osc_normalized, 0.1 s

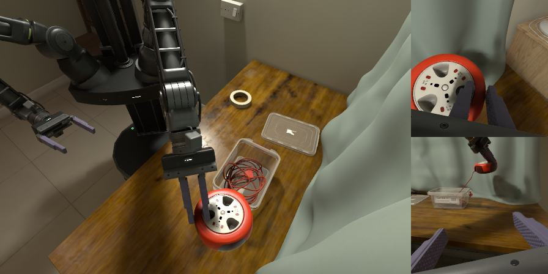R 410 -127 158, 57 81 -12, 81 -54 23, 110. L 771 270 283, 77 5 -63, 2 -100 -6, 23. Camera 895 267 742, -59 9 -80, 15 99 0

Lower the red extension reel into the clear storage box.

[0.000, 0.000, 0.000, 0.000, 0.000, 0.000, -1.00, 0.025, -0.031, 0.011, -0.027, -0.005, 0.079, 1.00]
